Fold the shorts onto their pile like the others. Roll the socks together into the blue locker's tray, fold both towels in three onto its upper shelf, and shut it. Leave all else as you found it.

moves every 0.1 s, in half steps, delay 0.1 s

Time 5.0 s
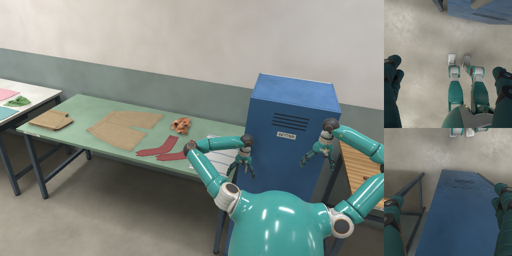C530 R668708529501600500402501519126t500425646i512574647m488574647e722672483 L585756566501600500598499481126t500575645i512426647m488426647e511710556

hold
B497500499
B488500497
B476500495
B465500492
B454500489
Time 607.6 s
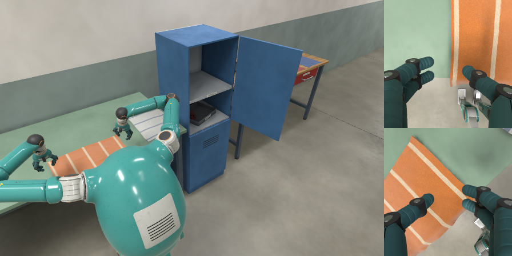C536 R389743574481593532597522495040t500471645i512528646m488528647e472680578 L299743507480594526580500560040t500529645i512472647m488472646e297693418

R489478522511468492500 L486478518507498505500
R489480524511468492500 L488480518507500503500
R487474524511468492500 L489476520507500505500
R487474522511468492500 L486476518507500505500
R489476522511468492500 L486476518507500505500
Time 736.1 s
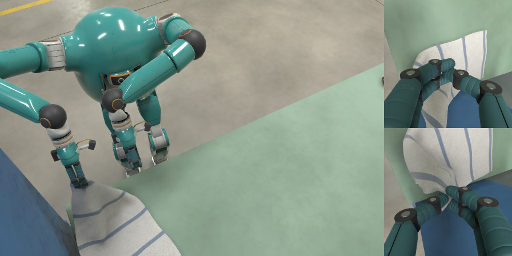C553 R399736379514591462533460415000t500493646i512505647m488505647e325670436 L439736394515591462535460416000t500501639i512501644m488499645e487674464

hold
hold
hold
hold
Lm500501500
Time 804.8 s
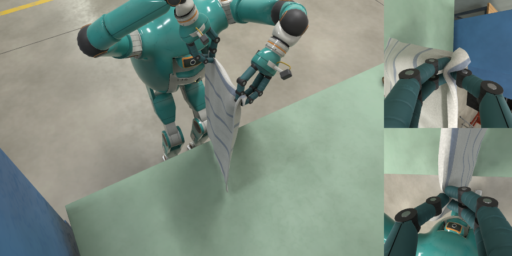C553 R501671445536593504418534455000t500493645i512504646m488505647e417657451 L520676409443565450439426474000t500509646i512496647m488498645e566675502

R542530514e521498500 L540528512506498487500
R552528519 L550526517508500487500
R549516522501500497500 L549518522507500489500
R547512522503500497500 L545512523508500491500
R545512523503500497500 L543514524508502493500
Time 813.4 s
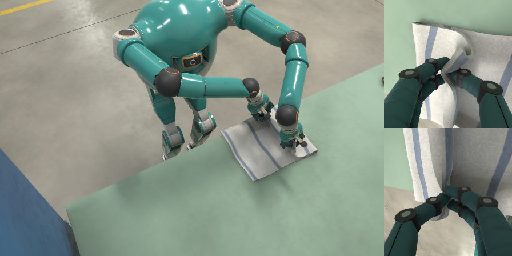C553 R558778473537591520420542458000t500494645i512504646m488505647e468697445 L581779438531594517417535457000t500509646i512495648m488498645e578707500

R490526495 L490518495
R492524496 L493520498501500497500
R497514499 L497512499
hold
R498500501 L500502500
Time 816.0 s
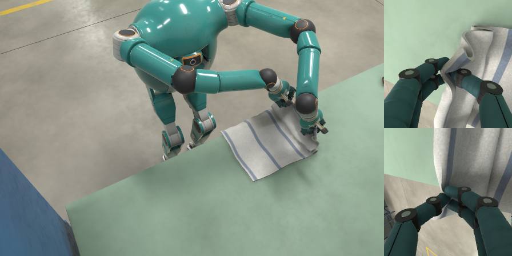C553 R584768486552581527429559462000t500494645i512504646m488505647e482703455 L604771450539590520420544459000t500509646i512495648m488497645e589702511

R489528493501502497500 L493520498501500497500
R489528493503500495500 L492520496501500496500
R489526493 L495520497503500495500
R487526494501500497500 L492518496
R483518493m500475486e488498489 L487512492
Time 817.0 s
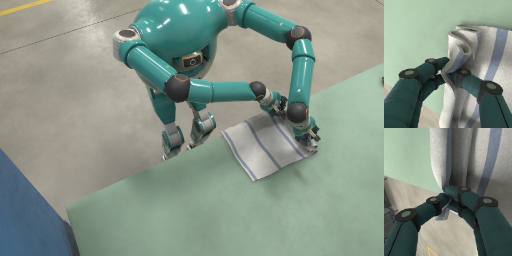C553 R575778481555579529430562464000t500494645i512504646m488505647e474706447 L597778447541588521421547460000t500508645i512495648m488497645e584706505

R473510488 L477506488
R475508487 L475506489
R475508489499500503500 L477506488
R475506489 L477506488
R477504488499500503500 L477506488
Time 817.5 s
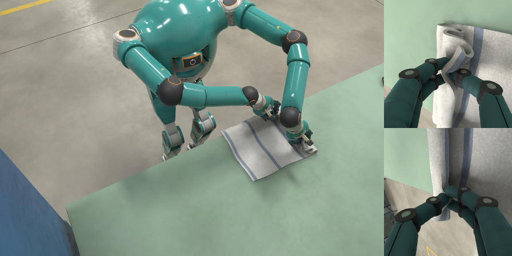C553 R567780478554579528430561463000t500494645i512504646m488505647e468705443 L590780443541588522421547459000t500508645i512495648m488497645e580708502

R477506487 L477504487
R475506489499500503500 L477504488
R475506489 L477504488
R477504488499500503500 L477504488
R477504488 L479504488
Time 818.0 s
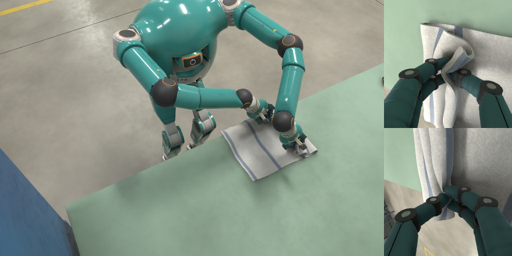C553 R560782475553581527428559463000t500494645i512504646m488505647e463704441 L584781440541588521421547459000t500509645i512495648m488497645e575710498

R485502492 L487502494
hold
L500500500
hold
hold
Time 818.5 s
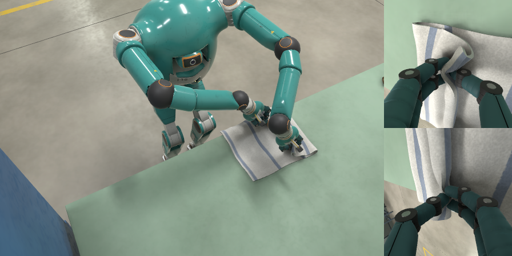C553 R558782474552581527428559463000t500494645i512504646m488505647e462704440 L582782439541588521421547459000t500509646i512495648m488497645e574710497

hold
R513484506499500503500 L510488505497500503500
R525466513497500505500 L518474511496500508500
R531458517496500508500 L523466513495500510500
R528460516498500507500 L523468512495500512500
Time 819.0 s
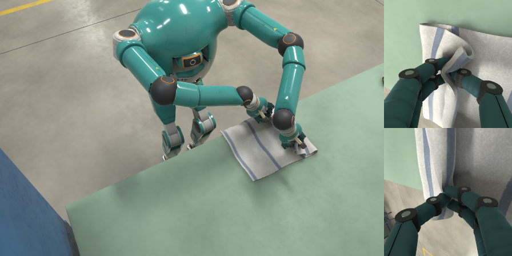C553 R563776476550583525426556462000t500494645i512504646m488505647e466700443 L585777441537591519419542458000t500509646i512495648m488497645e579707501

R528460514497500505500 L522468510495500510500
R528460514497500505500 L522468510495500510500
R528460516498500507500 L521470512495500510500
R528462514496500506500 L523470513495498510500
R530464515499500503500 L525470513497500509500
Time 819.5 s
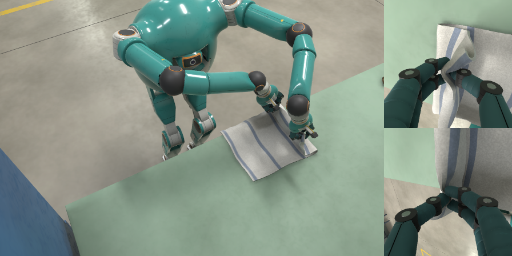C553 R571765480545586523423550460000t500494645i512504646m488505647e474695449 L591768444527595514416531456000t500509646i512495648m488498645e586702508

R531470517 L530472513496500508500
R533472517501500497500 L530474515496500508500
R533470517 L530474515496500508500
R532472515501500497500 L530474515497500505500
R533472517503500495500 L531474517497500505500
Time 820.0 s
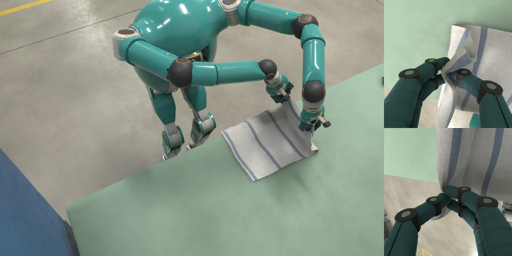C553 R579758484546586524424552461000t500494645i512504646m488505647e480694455 L599761448522597511414525455000t500509646i512495648m488498645e592698516

R531472517 L530472515496500508500
R533470517501500497500 L530472515496500508500
R533470517501500497500 L531474517498500507500
R530476515501500497500 L530478515497500505500
R520496510501500496500 L522496510500500500500e504490511
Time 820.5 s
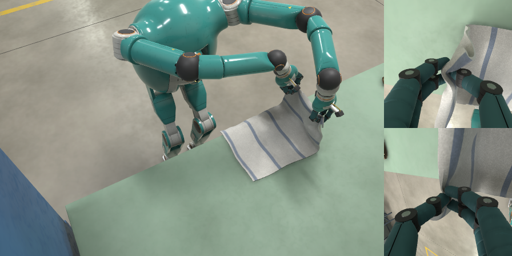C553 R588750489548584525426554461000t500494645i512504646m488505647e486694462 L608754452516598508413518455000t500509646i512495648m488498645e596696522

R509518503 L510518505501500497500
R504530499501500497500 L505528503503500495500
R504532501503500497500 L506528504504500494500
R503530503 L506528504503500495500
R500528500501500497500 L505526503503500495500
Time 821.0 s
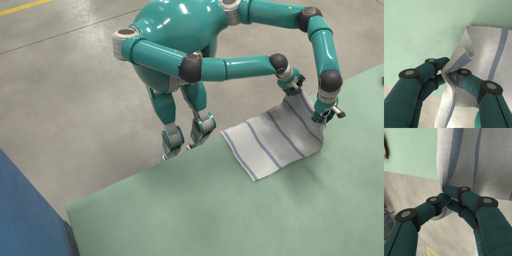C553 R590757489550582526427557462000t500494645i512504646m488505647e487699462 L609761453520597510413522455000t500509646i512495648m488498645e596697522

R490524495 L494522496503500495500
R479520488 L479518488503500495500
R472518486498500501500e481490479 L475516487502500493500
R472518486499500503500 L475514487502500493500
R472516486 L475514487503500495500
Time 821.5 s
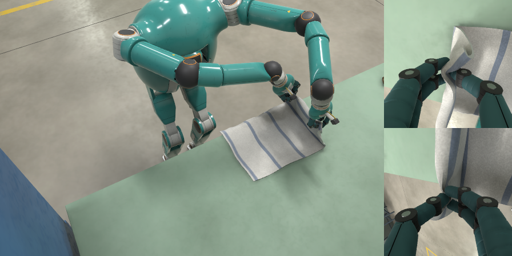C553 R584763487550583526427556462000t500494645i512504646m488505647e483699457 L605766451525596513415528456000t500509646i512495648m488498645e594700518

R472518486499500503500 L475514487503500495500
R472520486 L475516487503500495500
R472518486 L475514487503500495500
R472518486499500503500 L475514487503500495500
R472518486 L475514487503500497500
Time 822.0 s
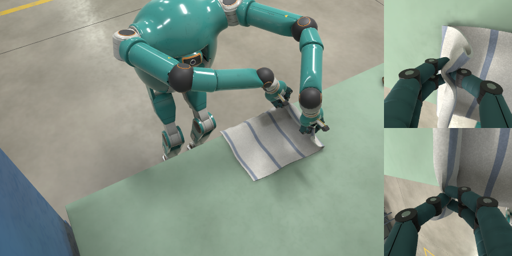C553 R576768482549584525426555461000t500494645i512504646m488505647e478698452 L597770447530594515416533457000t500509646i512495648m488498645e590701512

R477518487 L480516490503500497500
R480518490501500502500 L480516490
R480518490499500503500 L482514489501500496500
R480518490499500503500 L482514491
R478518490499500503500 L480514492501500497500
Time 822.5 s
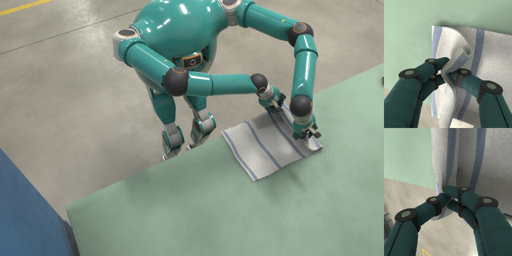C553 R571772480547585525425553461000t500494645i512504646m488505647e474699448 L593774444532593516417536457000t500509646i512495648m488498645e586704508

R480516490 L480514492501500497500
R480516490499500503500 L482514489501500497500
R479518488 L482516489501500497500
R479518488 L482516489503500497500
R478518490499500503500 L480514490
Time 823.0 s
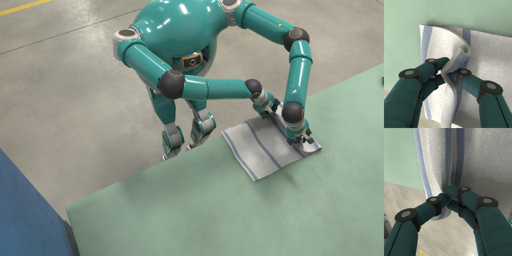C553 R564778476546586524424552461000t500494645i512504646m488505647e470700445 L587778441535592519418539458000t500509646i512495648m488498645e581707503

R478518490 L480514490501500496500
R480518490 L482514491501500496500
R479518488499500503500 L482516491501500497500
R480516490 L482514491501500497500
R490510495 L488508495
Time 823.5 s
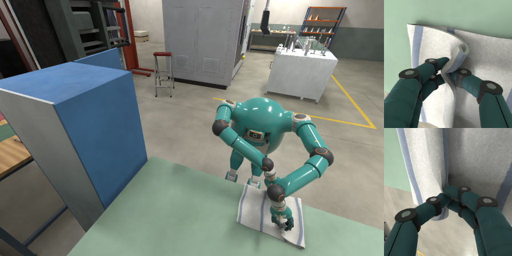C535 R623720397546587481420550532000t500494645i512504646m488505647e540638447 L612719357539591485416542534000t500509646i512495648m488498645e654647401

hold
R500500500 L500500500
hold
hold
R497500501501500503500t500528482i500479488m500476486 L497500501501500503500t500471482i500525485m500519489
R497500503502500505500t500517489i500489493m500486492 L496500500t500481489i500515491m500509494
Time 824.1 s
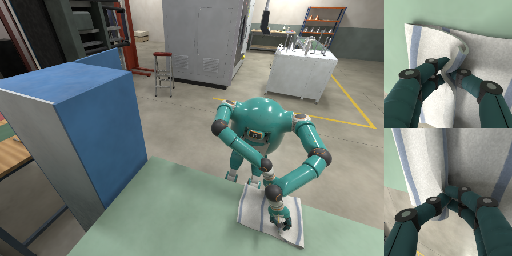C535 R623720398545587482419549532000t500494645i512504646m488505647e540638447 L612719357538591485415541534000t500509646i512495648m488497645e654647401

R497500503502500505500t500495498i500509499m500508498 L496500500502500505500t500503497i500493497m500489499
R496500500504500506500t500479500i500522500m500521499 L495502502502500505500t500519500i500480499m500477501
R496500500503500508500t500475501i500526501m500525500 L497500503502500505500t500523501i500476500m500474502
R497500503501500507500t500479501i500521501m500521501 L495500502502500505500t500520502i500479501m500479502
R497500503502500505500t500492500i500509500m500509500 L496500500502500505500t500508500i500490500m500491500
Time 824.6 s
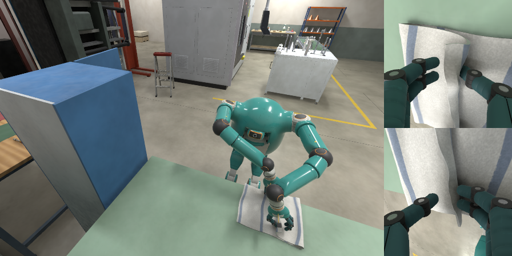C535 R621720398540590484416543533039t500471645i512527646m488527646e542636447 L611719358534593486414537534038t500529646i512473647m488473646e655647400

R495500502504500506500i500502500m500502500 L495502502502500505500i500497500m500498500
R492500503503500508500 L491500505503500508500i500501500
R489500506504500510500 L487500505504500510500i500501500
R487500505504500510500 L484500506504500510500
R487500505504500510500e511486500 L484502506502500510500
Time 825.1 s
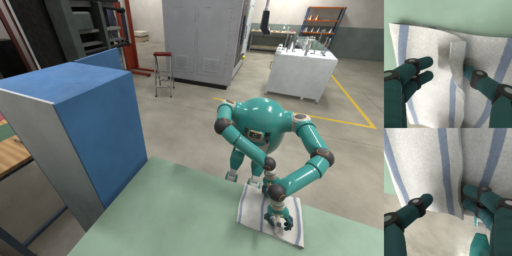C535 R618720399532594487413535535043t500469645i512529646m488529646e544635447 L607720359526596490411528536042t500530645i512471647m488471646e656648400

R487500505504500510500e511486500 L484502506504500510500
R487500505504500510500e511486500 L484502506504500510500
R487502505505500509500e506492500 L484502506504500510500
R487500505505500509500e506492500 L484500506504500510500
R489500506504500510500e509494499 L484502506504500510500
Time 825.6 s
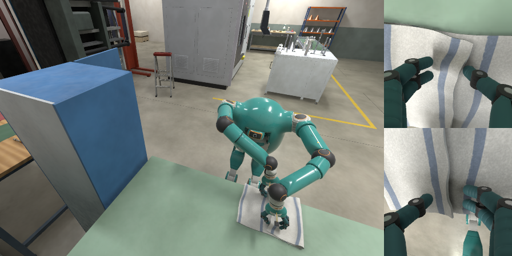C535 R615720401525596491411526536043t500469645i512529646m488529646e546632447 L603720361517598493409519536042t500530645i512471647m488471646e658648400

R489502506504500510500 L484504506504500510500
R488500504502500510500 L483500504502500510500
R485500505502500510500 L484500506503500508500
R484492508503500508500 L481494509505500509500
R481486509503500508500 L476486510504500510500
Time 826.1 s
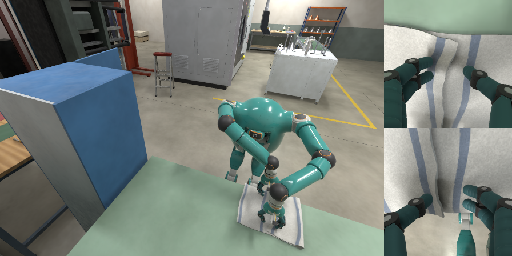C535 R611720402516599494409517537043t500469645i512529646m488529646e547630447 L598720363509600497408509537042t500530645i512471647m488471646e658649400

R476482510504500506500 L475480509502500510500
R476482511504500506500 L476480510503500508500
R478482510502500505500 L475480509503500508500
R478482510502500505500 L475482509503500508500
R470480514 L469480513503500508500
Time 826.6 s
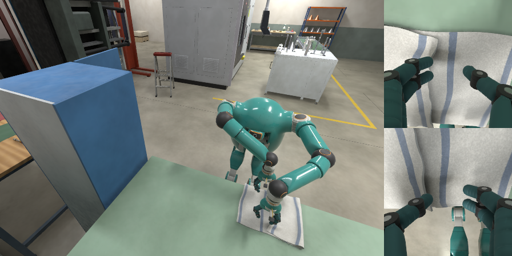C535 R605715405510599496408511537043t500469645i512529646m488529646e544625449 L591715365501600500407501537042t500530645i512471647m488471646e657648400

R463478515501500503500 L463478517503500508500
R461478516501500503500 L458478517503500508500
R463478517501500503500 L458478517504500506500
R462478519501500503500 L459478515502500505500
R460478518501500503500 L459478515501500507500
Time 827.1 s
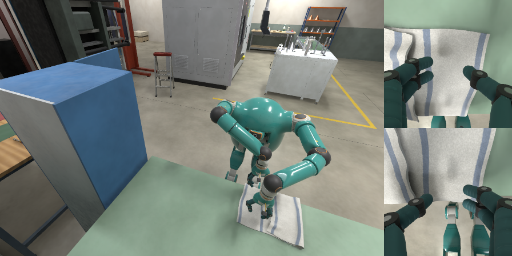C535 R594709410508600496408509537043t500469645i512529646m488529646e535620454 L580709370494600502407494537042t500530645i512471647m488471646e651646401

R461478516501500503500e474478521 L458478517501500507500
R463480515e476480520 L461480516502500505500
R478488510502500501500 L476486510503500503500
hold
hold
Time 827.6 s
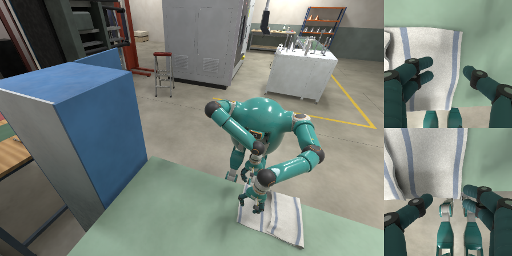C535 R587705413507600497408507537043t500469645i512529646m488529646e530616458 L572705373490599504408489537042t500530645i512471647m488471646e646645403

hold
hold
hold
R496522500500498500500 L493522501496500494500
R493546501500496500500 L485542505494500489500
R490558502 L480552507494500484500
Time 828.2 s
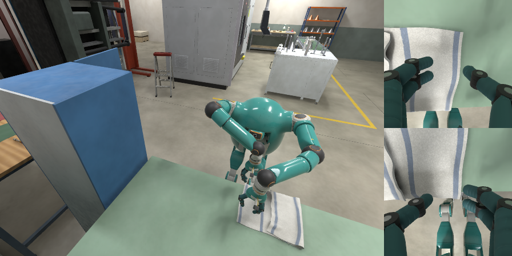C535 R587708413507600497407507536043t500469645i512529646m488529646e530619457 L572708373493600503407493537042t500530645i512471647m488471646e642647404

R491554501498498499500 L481550505494500484500
R493554501498496499500 L482550508494500484500
R495550502 L484548506495500487500
R496538500 L490536504495500491500
R498524499 L497522501
